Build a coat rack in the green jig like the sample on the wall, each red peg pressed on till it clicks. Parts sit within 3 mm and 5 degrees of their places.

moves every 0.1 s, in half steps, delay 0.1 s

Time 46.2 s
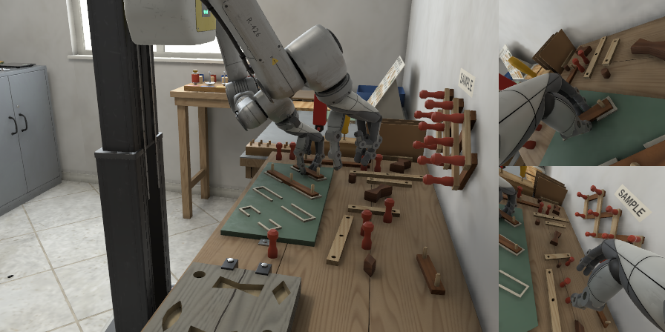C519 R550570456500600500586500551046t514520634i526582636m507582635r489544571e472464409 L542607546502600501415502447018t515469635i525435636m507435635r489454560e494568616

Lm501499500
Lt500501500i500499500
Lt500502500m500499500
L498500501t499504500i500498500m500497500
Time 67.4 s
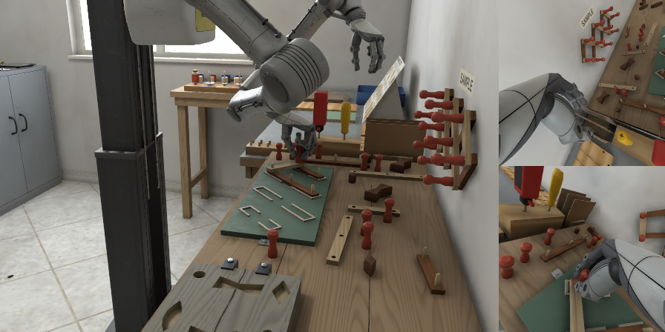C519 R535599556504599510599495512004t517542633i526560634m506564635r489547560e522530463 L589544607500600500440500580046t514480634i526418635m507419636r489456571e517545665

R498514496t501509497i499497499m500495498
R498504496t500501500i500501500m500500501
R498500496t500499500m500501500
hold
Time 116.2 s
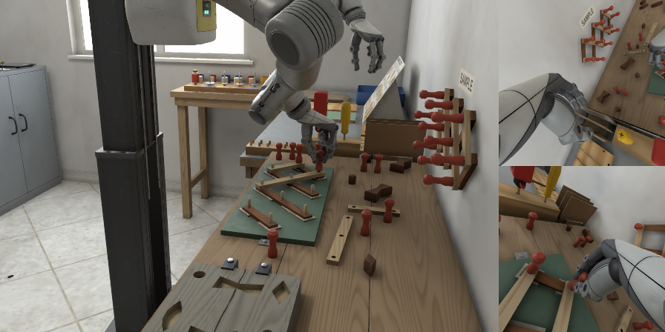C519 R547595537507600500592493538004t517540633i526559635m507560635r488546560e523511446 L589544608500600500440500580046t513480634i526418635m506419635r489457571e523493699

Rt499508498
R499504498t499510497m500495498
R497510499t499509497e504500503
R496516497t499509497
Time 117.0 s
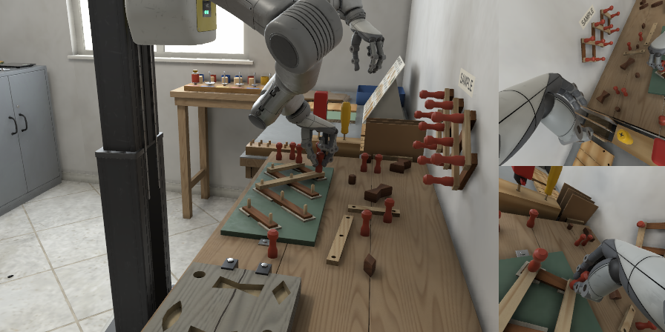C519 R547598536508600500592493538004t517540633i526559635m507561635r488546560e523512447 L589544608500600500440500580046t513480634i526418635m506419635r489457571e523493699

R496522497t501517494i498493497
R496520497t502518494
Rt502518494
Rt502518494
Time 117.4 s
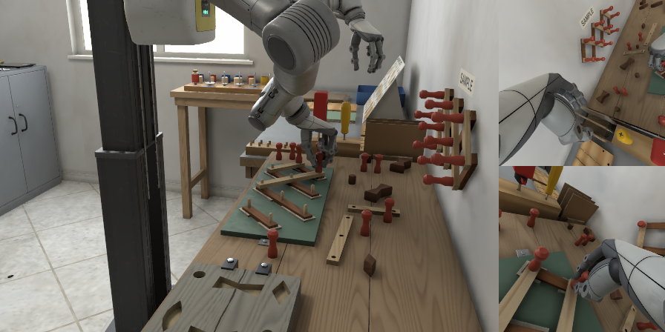C519 R547599537508600500592492538004t517540633i525558634m506561634r488546560e523513447 L589544608500600500439500580046t513480634i526418635m506419635r489457571e523493699

Rt501513495i499495498m500493497
R498508496t500505498i500498499m500498499
R498500496t500499500i500501500m500501500
R498498496
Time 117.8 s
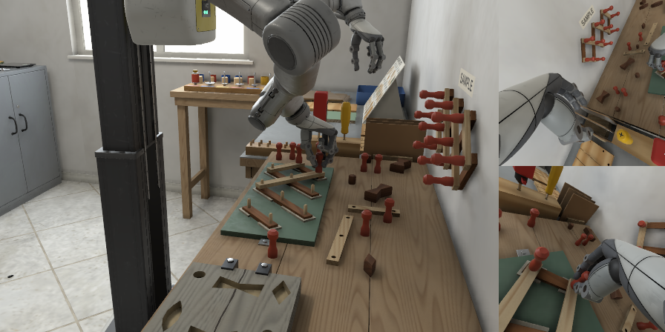C519 R547599537507600500592493538005t517539633i526559634m506561635r488546560e523513447 L589544608500600500439500580046t513480634i526418635m506419635r489457571e523493699

Rt500499500m500501500e505492502
Rt500499500i500501500m500502500
Rt500497500i500503500m500503500
Rt499492500i500510500m500507500r500499503
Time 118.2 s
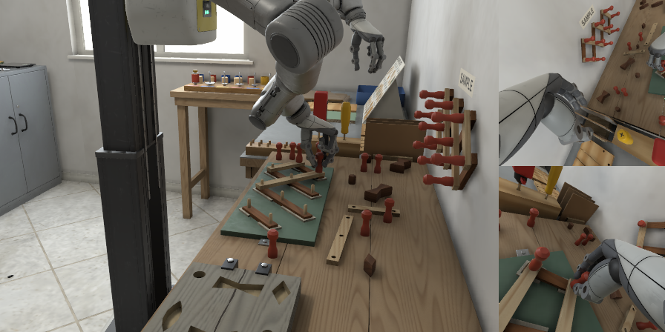C519 R547599536507600500592493538008t516537633i525561635m506563634r488546560e523512447 L589544608500600500440500580046t513480634i526418635m506419635r489457571e523493699

R497498499t498489500i500516500m501510500r501498506
R497486499t498488501i500516501m501512501r501498508
R497470499t498488501i500513501m501512501r501498507
R496452497500502500500t498488500i500510500m500512500r500499505
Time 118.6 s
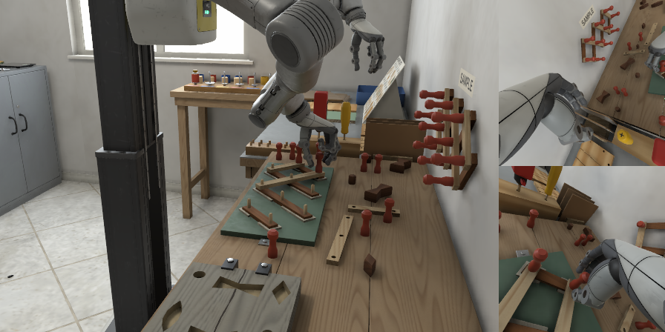C519 R547597536507600500592494538035t514525634i525578635m506575635r489544567e523512447 L589544607500600500440500580046t513480634i526418635m506419635r489457571e523493699

R499434494500506500500t498489500i500509500m500512500e510462488
R499420478500512500500t498489500i500509500m500511500e506448477
R499416455501518502500t499494500e494438463
R497438422501522502500r500500501e469438442
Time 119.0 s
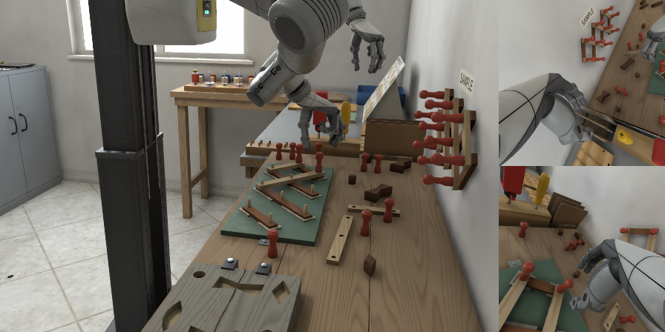C519 R547582533507600500595494532062t512511634i525589635m507590635r489543571e524504443 L589544608500600500440500580046t513480634i526418635m506419635r489457571e523493699

R498468394499526503500e445446427
R497500379499528503500i500501500e426464426 L496498497500500500500
R498520377501530502500e422474435 L496498497
R499528380501530502500
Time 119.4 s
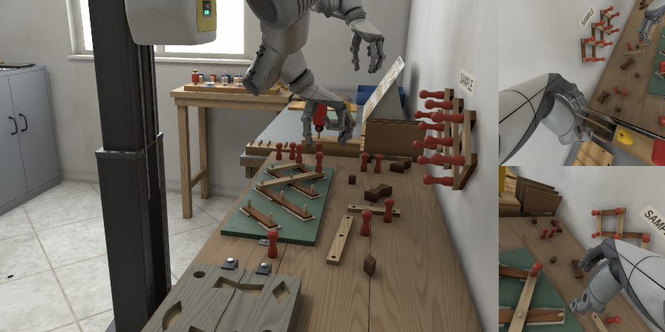C519 R547577511505600499599495513065t512510634i525591635m507591635r489543572e513493429 L589544607500600500440500580046t513480634i526418635m506419635r489457571e522493699

R499532380500532504500
R500530380502532504500e434476461
R498530381501530502500e438474465
R500530385501528502500e446482475
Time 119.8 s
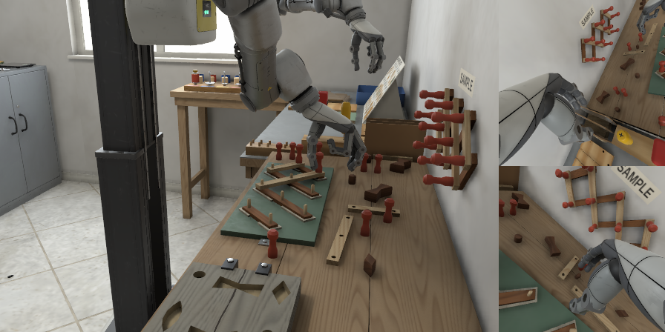C519 R548584485502600500599498490065t512510634i525592635m507591635r489543572e497488418 L589544607500600500440500580046t513480634i526418635m506419635r489457571e522493699

R500532389501526502500e453484480
R499532401500520500500e463490486
R498534415498516501500e472498490
R497536436500514500500e485510497
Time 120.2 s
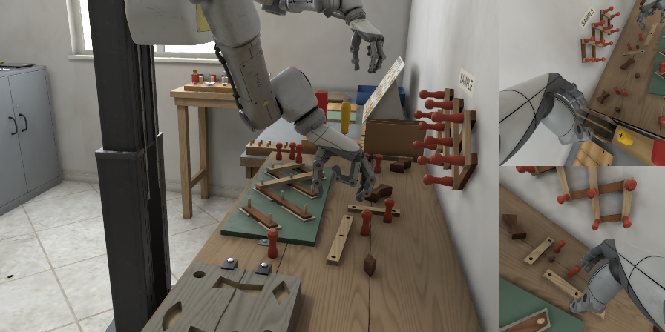C519 R548591462501600500596499473065t512510634i525592635m507591635r489543572e486485413 L589544607500600500440500580046t513480634i526418635m506419635r489457571e523493699

R498538454500510500500
R499534473
R499526489500502500500
R498512496
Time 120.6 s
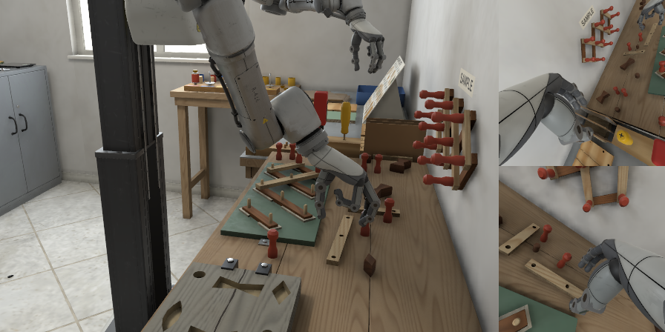C519 R548599453500600501595500467065t512510634i525592635m507591635r489543572e484487412 L589544607500600500440500580046t513480634i526418635m506419635r489457571e523493699

hold
hold
hold
R498518501t501504500i500497500m500497500
R498536501498500501500t501507500i500493500m500493500
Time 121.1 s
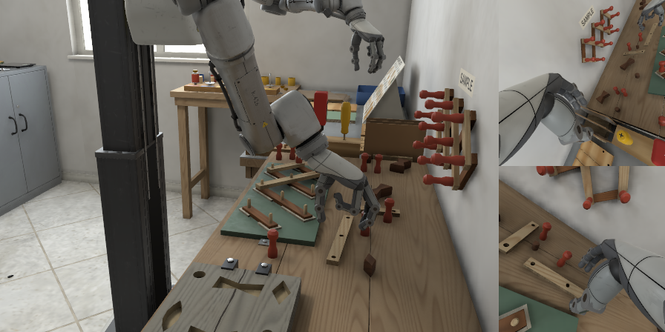C519 R548600453500600501594500467065t512510634i525592635m507591635r489543572e483488412 L589544607500600500440500580046t513480634i526418635m506419635r489457571e523493699

R498542501t502510500i500490500m500490500
R497536499t502511500i500489500m500489500e515526510
R498524501t502510500i500489500m500489500
R498512501t501509500i500489500m500489500
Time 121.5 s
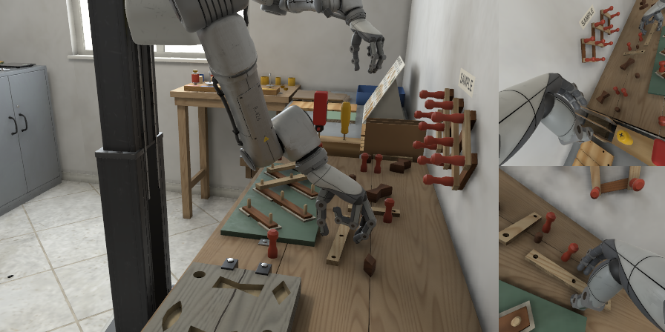C519 R548608453500600500594500467045t514520634i525582635m507581635r489543572e485494414 L589544607500600500440500580046t513480634i526418635m506419635r489457571e523493699

R498504501t501509500i500489500m500489500
Rt501509500i500488500m500489500
Rt502510500i500488500m500495500
Rt501507500i500493499m500498500
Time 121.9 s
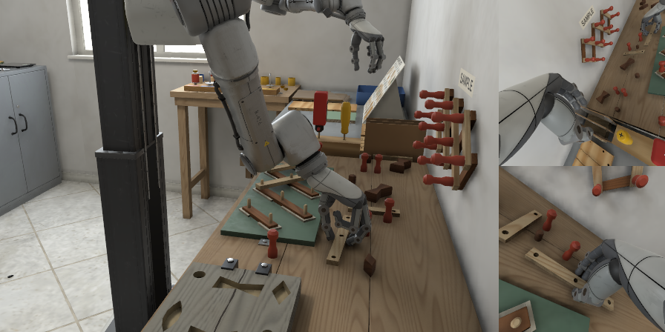C519 R548610453500600500594500467022t515530634i526569636m507568636r489543572e486496415 L589544607500600500440500580046t513480634i526418635m506419635r489457571e523493699

Rt500501499i500497499m500498499
Rt500505498i499496498m500495498r500500499
R495504503500500500500t501509497i498493498m500493497r500500497
Rt501512497
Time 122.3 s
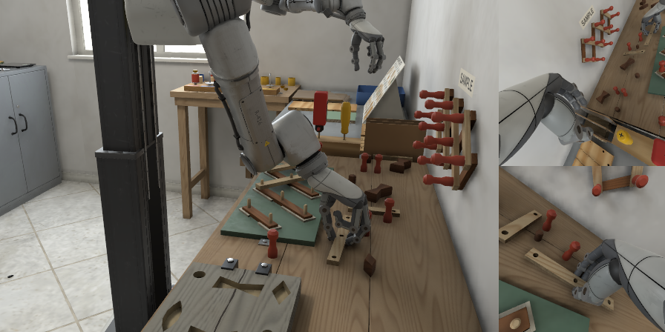C519 R548610453500600500594500467019t515531634i526566636m507566635r489543571e486495415 L589544607500600500440500580046t513480634i526418635m506419635r489457571e523493699

R496494500t501512497i499493498m500494498r500500497
R496486500t501512497r500500497
R496474502t501512497r500500497
R493464508500502500500
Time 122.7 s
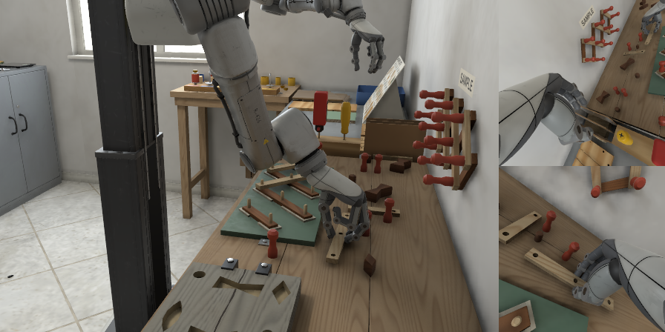C519 R548609453500600500594500467018t515532634i526565636m507566635r489543567e485495414 L589544607500600500440500580046t513480634i526418635m506419635r489457571e523493699

R484454520500508500500t501512497r500501497
R472450537500518500500e504484498
R456456562500532500500e517508507
R441468581500544500500t501512497r500501497e527540517
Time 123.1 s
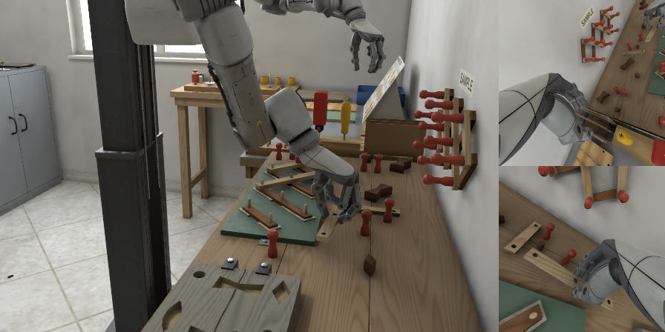C519 R544599459501600500591499458018t515532634i526565636m507565636r489544564e484491413 L589544607500600500440500580046t513480634i526418635m506419635r489457571e523493699

R431480591498552501500e536572529
R430488594499554503500e539594543
R434494589499550503500t501512497r500501499e539600552
R440498579498542501500e532596556
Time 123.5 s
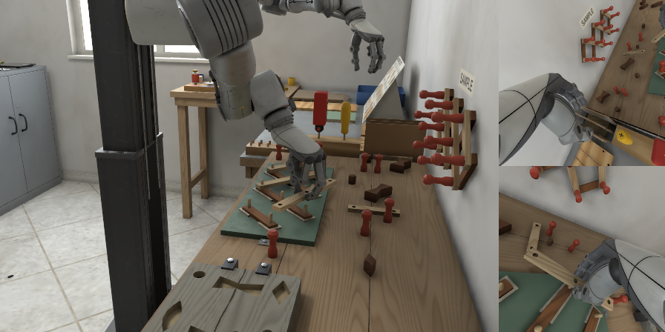C519 R530594478500600501569500428018t515532634i526565636m507565635r489545561e490504418 L589544607500600500440500580046t513480634i526418635m506419635r489457571e523493699

R452502567498532501500e520584550
R460504553500522500500e511568546
R471508538500512500500e509546534
R479512525500506500500
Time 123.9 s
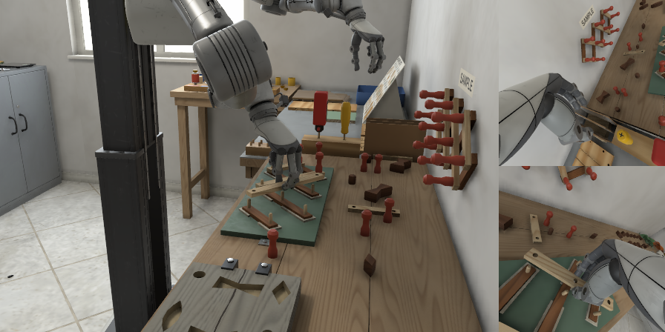C519 R520595491501600500552500415018t515532634i526565636m507565635r489546561e494521429 L589544607500600500440500580046t513480634i526418635m506419635r489457571e523493699

R489510513
hold
hold
hold
hold
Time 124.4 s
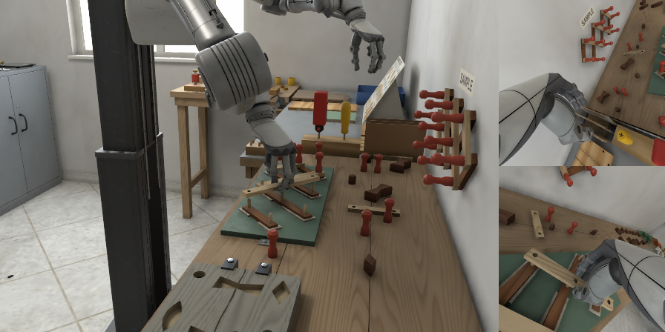C519 R518596493500600500551500414018t515532634i526565636m507565635r489546561e494526432 L589544607500600500440500580046t513480634i526418635m506419635r489457571e523493699

hold
R498500496
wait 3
R497502499498502501500
R498506501496502502500
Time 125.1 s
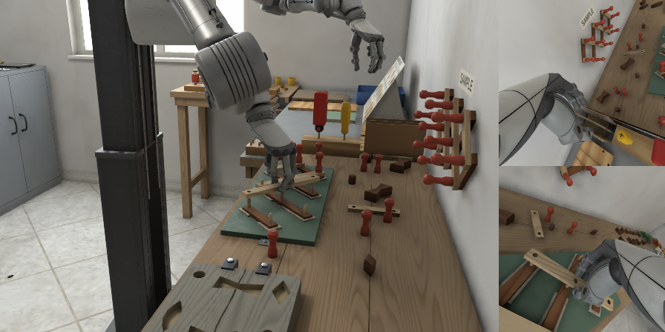C519 R518597493500600500551500414018t515532634i526565636m507565635r489546561e494525432 L589544607500600500440500580046t513480634i526418635m506419635r489457571e523493699

R500508500
R500508500
R497510499
R497510499
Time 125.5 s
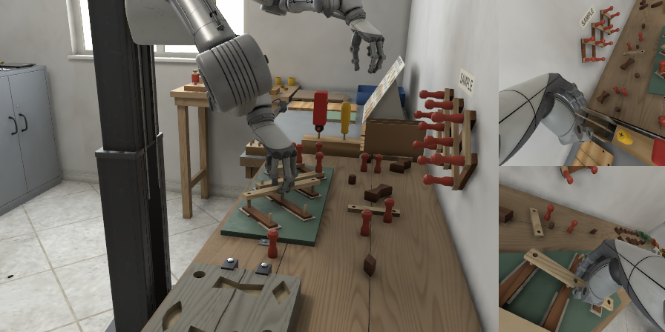C519 R519598493499600499550499414018t515532634i526565636m507565635r489546561e494527433 L589544607500600500440500580046t513480634i526418635m506419635r489457571e523493699

hold
hold
hold
R498506501499500498500
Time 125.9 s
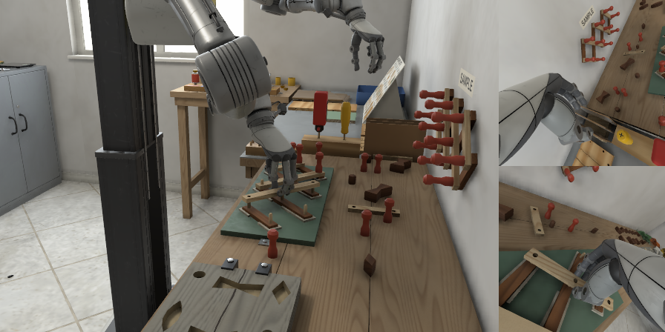C519 R519600492499600499550499414018t515532634i526565636m507565635r489546561e494527433 L589544607500600500440500580046t513480634i526418635m506419635r489457571e523493699

R498514501
R497518499
R497516499
R499510498
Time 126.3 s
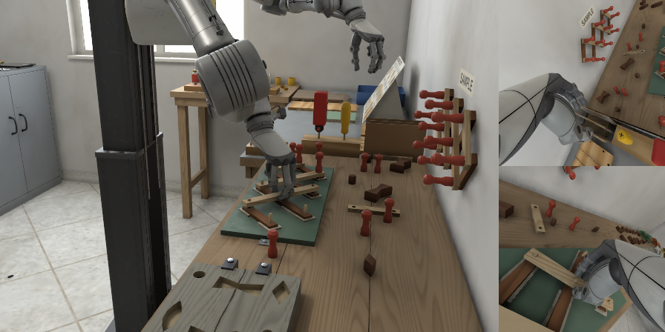C519 R519603493500600498550498414018t515532634i526565636m507565635r489546561e494528434 L589544607500600500440500580046t513480634i526418635m506419635r489457571e523493699

R499506498
hold
hold
R498502501t502509498i499496499m499495498r500501500
Rt501503499i500499499m500498499r500501500
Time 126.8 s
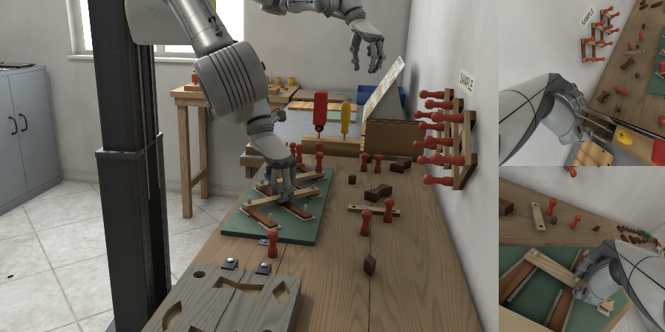C519 R519604492500600498550499414018t515532634i526565636m507565636r489546561e493529434 L589544607500600500440500580046t513480634i526418635m506419635r489457571e523493699

R497502499t500499500i500501500m500501500r500499500
Rr500499500
Rt500498500m500501500
R497500499i500501500
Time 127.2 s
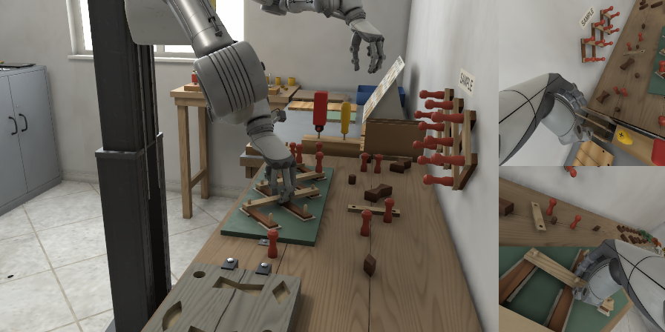C519 R519604492500600498550499414020t515531634i526567636m507567636r489546561e493529434 L589544607500600500440500580046t513480634i526418635m506419635r489457571e523493699

R499490498t499496500i500503500m500503500e509492500
R500476500t499492500i500509499m500508499r500499503e512488496
R506458499500502500500t499491500i500511499m500510499r500499506e511482492
R515448494t499493500i500510500m500509500r500499506e512474489
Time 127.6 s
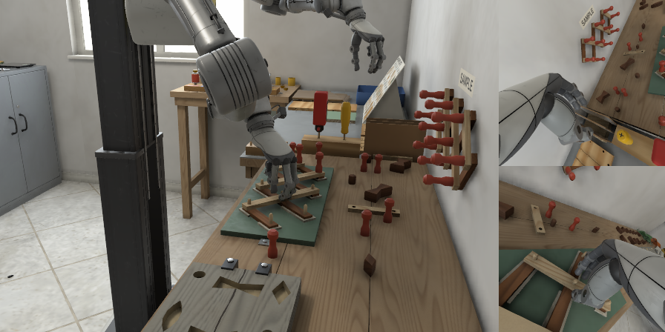C519 R519602493500600498550499414027t515527634i526570636m507571636r489545561e494528434 L589544607500600500440500580046t513480634i526418635m506419635r489457571e523493699

R537442489500504500500t500497500r500499506e520464487
R561444483500504500500t500501500r500499505e529456487
R584458478502506499500t500501500e535452488
R600476474502508499500r500500502e537456496
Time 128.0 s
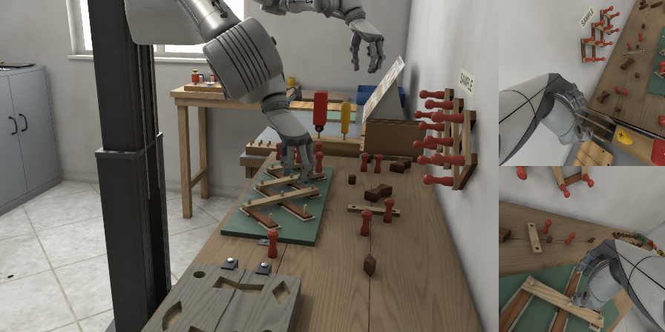C519 R527591490500600498548499412043t514521634i526580636m507579635r489544569e498521431 L589544607500600500440500580046t513480634i526418635m506419635r489457571e523493699

R608492472500508500500e539464504
R609500471502506499500e536470508
R605502471502506499500e533478512
R599504472501506497500e534484516
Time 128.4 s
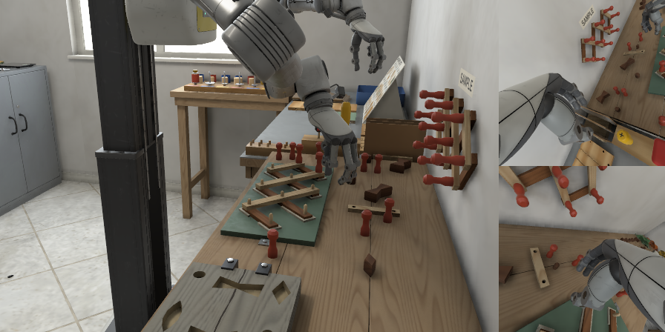C519 R553588484499600500543500410042t514521634i526580636m507579635r489544571e506513431 L589544607500600500440500580046t513480634i526418635m506419635r489457571e523493699

R587504476501506497500e533488519
R576506480501504497500
R561508483499504498500
R549510485
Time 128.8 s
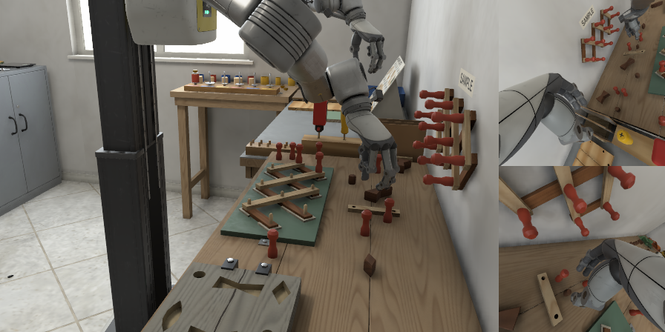C519 R571590480500600500539501408042t514521634i526580636m507579635r489544571e512510434 L589544607500600500440500580046t513480634i526418635m506419635r489457571e522493699

R534512491
R520512491501500497500
hold
R499502498
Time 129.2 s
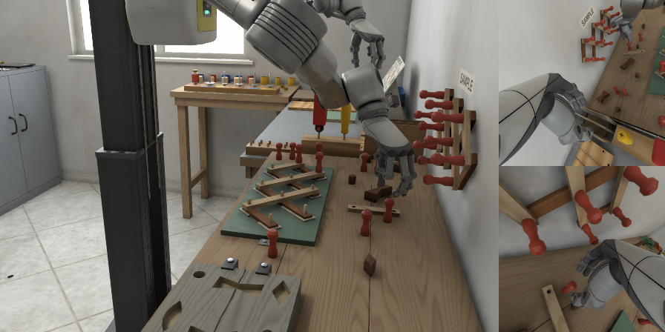C519 R578592478500600501538501408042t514521634i526580636m507579635r489544571e515511437 L589544607500600500440500580046t513480634i526418635m506419635r489457571e522493699

hold
hold
R498498501
Re485532506
R498498501e463568511
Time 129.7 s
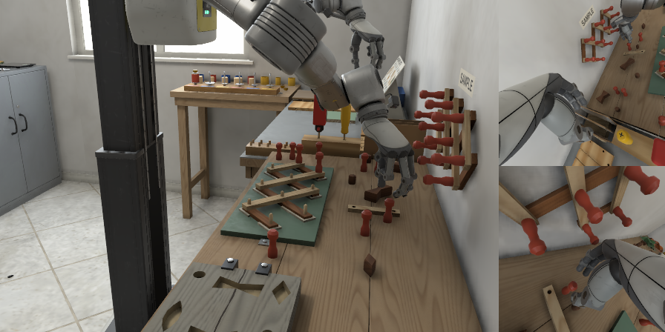C519 R578593478500600500538500408042t514521634i526580636m507579635r489544571e515511437 L589544607500600500440500580046t513480634i526418635m506419635r489457571e522493699

Re450588520
Re450592529
Re450590538
Re452588546
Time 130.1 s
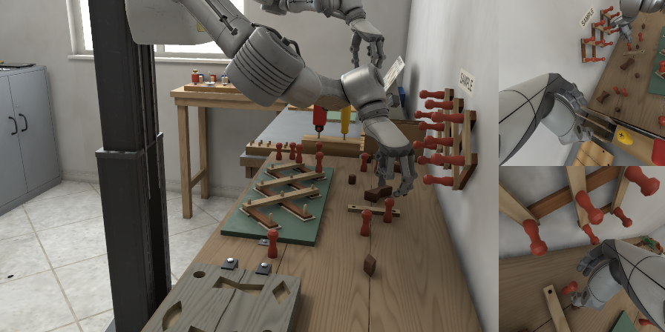C519 R578592478500600501538501408042t514521634i526580636m507579635r489544571e505527441 L589544607500600500440500580046t513480634i526418635m506419635r489457571e522493699

Re455582556
Re457580564
Re462574573
Re464568578
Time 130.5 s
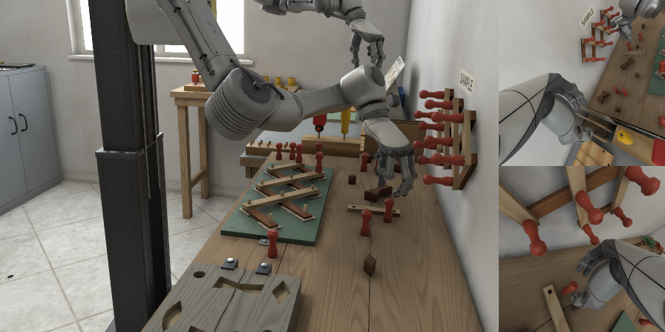C519 R578592478500600501538501408042t514521634i526580636m507579635r489544571e495544451 L589544607500600500440500580046t513480634i526418635m506419635r489457571e522493699

Re470562584
Re474556591
R498500501e478548595
R498502501t500501500i500498500m499498500e483538595
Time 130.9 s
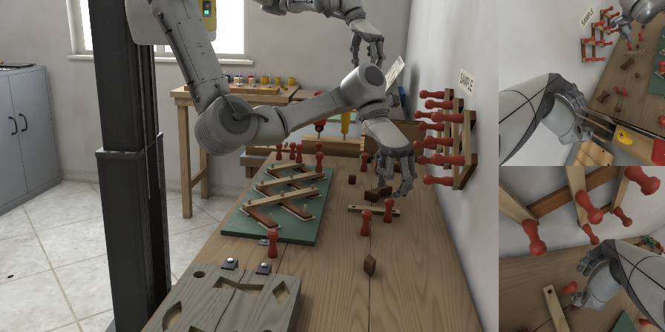C519 R578592478500600501538501408042t514521634i526580636m507579635r489544571e488558468 L589544607500600500440500580046t513480634i526418635m506419635r489457571e523493699

R497520499t501505500i500494500m499495500e486524567
R496540500t501508500i500491500m500492500e488512529
R497548499t502510500i500490500m500490500
R496544497t502510501i500489500m500489500
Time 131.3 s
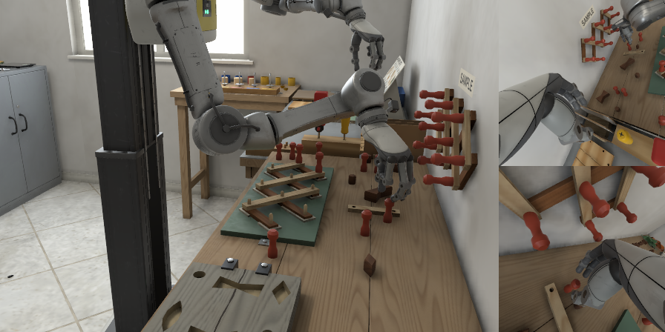C519 R578597478500600501538501408033t514526634i526575636m507575636r489544571e484564481 L589544608500600500440500580046t513480634i526418635m506419635r489457571e522493699

R497530499t502510501i500494500
R498518501t501508500i499494500m500494500
Rt501504500i499496500m500496500
R497500499500500500500t500503499i499497499m500498499
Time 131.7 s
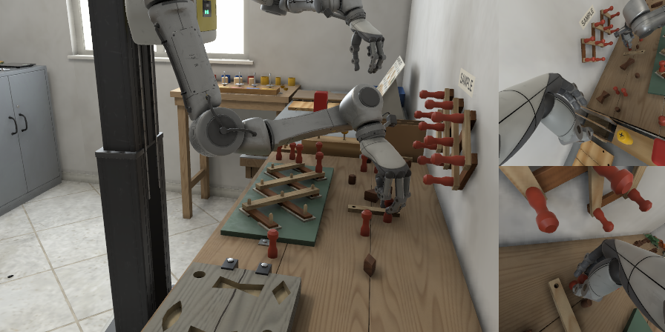C519 R578604478500600500538500408010t516538635i526565636m507564636r489544571e482564482 L589544607500600500440500580046t513480634i526418635m506419635r489457571e523493699

Rt501507497i500496498m500496498r500500499
Rt501511496i499495498m500496498r500500497
Rt501511497m500495498
Rt500510497i499495499r500500497
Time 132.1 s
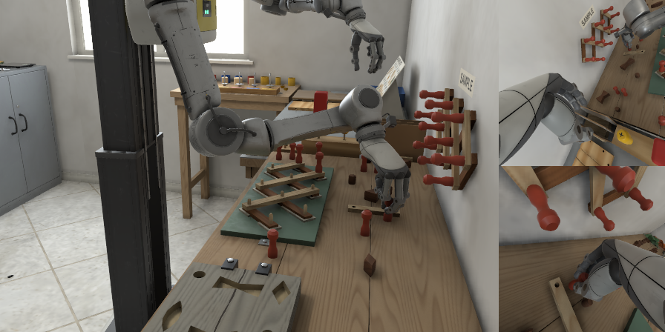C519 R578604478500600500538500408005t517540634i526562635m507562635r489544571e482564482 L589544608500600500440500580046t513480634i526418635m506419635r489457571e522493699

Rt500509497r500500497
Rt500509497i499494498r500500497
R497488499t500509497r500500497
R496474500t500509497i499495498r500501497
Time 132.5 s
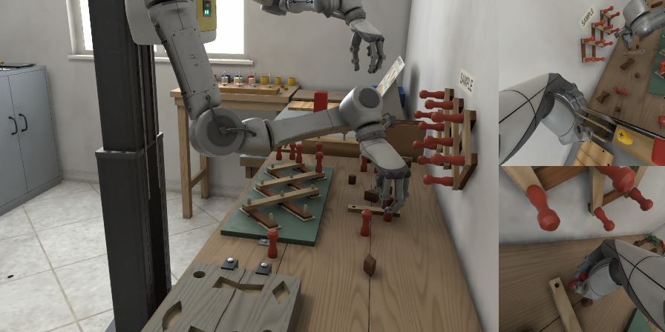C519 R578604478500600500538500408004t517541634i526561635m507561635r489544566e482564482 L589544608500600500440500580046t513480634i526418635m506419635r489457571e522493699

R488456504t500509497r500501497
R476446510t500509497r500501497
R455444522498500501500t500509497r500501498
R432450534496500502500t500509497r500501498e470512507
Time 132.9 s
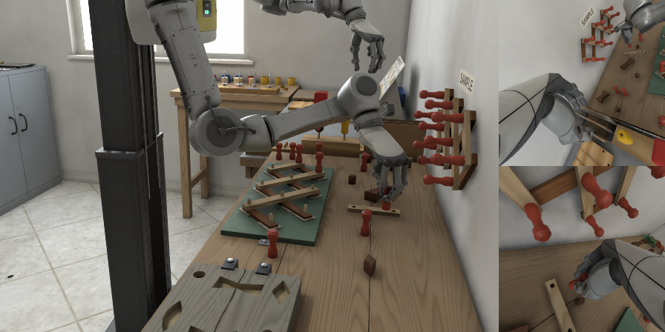C519 R576596479500600500538500408004t517541634i526561635m507561635r489545562e481565483 L589544608500600500440500580046t513480634i526418635m506419635r489457571e522493699

R411466545t500509497r500501499e452516512
R399482549497500504500t500509497r500501499e438518520
R397494553497500504500t500509497e432516525
R395500554497500504500t500509497e428516527
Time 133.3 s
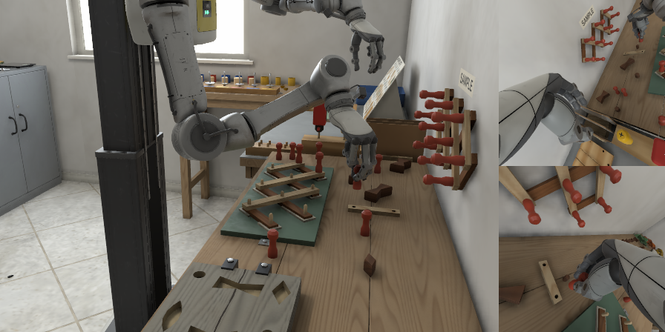C519 R559588488500600498538498408004t517541634i526561635m507561635r489546560e471568485 L589544608500600500440500580046t513480634i526418635m506419635r489457571e522493699

R393502555497500504500t500509497e421514542
R393502555497500504500t500509497e412512560
R395502554497500504500t500509497e411506563
R400502551497500504500t500509497e414500555
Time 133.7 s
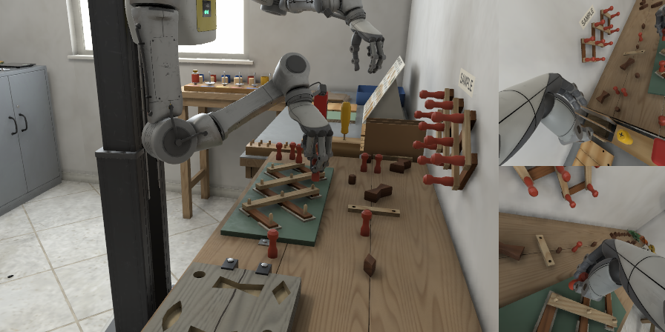C519 R537588499499600496539496408004t517541634i526561635m507561635r489546560e453571493 L589544608500600500440500580046t513480634i526418635m506419635r489457571e523493699

R411504545497502504500t500509497e422494549
R421506540t500509497e421488556
R436508532499500503500t500509497e425486558
R446508526t500509497e440486541
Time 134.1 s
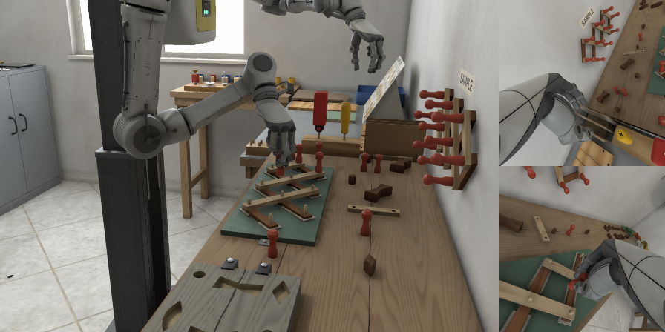C519 R520588508498600494538495408004t517541634i526561635m507561635r489546560e434570504 L589544608500600500440500580046t513480634i526418635m506419635r489457571e523493699

R460510519t500509497
R474512511t500509497
R487510505t500509497
Rt500509497
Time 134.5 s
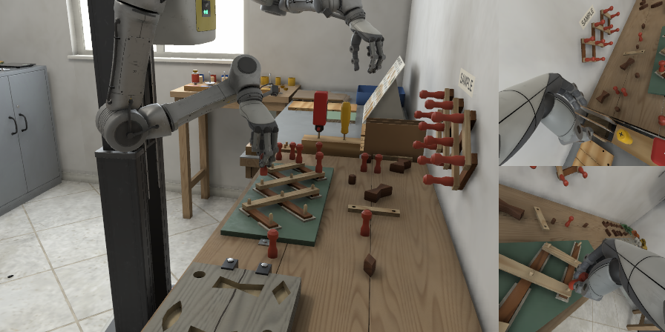C519 R510590514497600493538495408004t517541634i526561635m507561635r489546560e424568510 L589544608500600500440500580046t513480634i526418635m506419635r489457571e523493699

Rt500509497
Rt500509497
Rt500509497
R495504496497500495500t500509497
R495508496497500490500t500509497
